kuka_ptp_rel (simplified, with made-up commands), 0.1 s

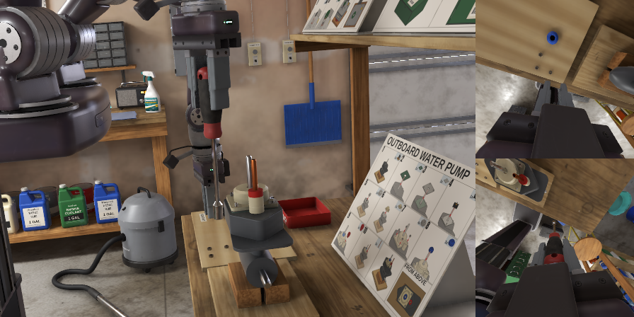R joints 23 -1 21 116 0 44 -58, 330 -306 432, -2 0 -100, 58 -82 -1, 32. L joints -17 45 40 98 -2 -4 28, 346 101 129, 1 -1 -100, 17 -99 1, 19. Torso joints 991. Base. Camera 267 -1110 533, 12 97 -23, 99 -14 -7

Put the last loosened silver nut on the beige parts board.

R: PTP_REL {A1 0.00, A2 -0.92, A3 2.09, A4 -1.18, A5 0.00, A6 0.01, A7 0.00}
R: GRIP(22.7)
L: PTP_REL {A1 -0.55, A2 -1.15, A3 -4.34, A4 2.82, A5 -1.09, A6 2.90, A7 -0.32}
SET_torso({t1 1.8})
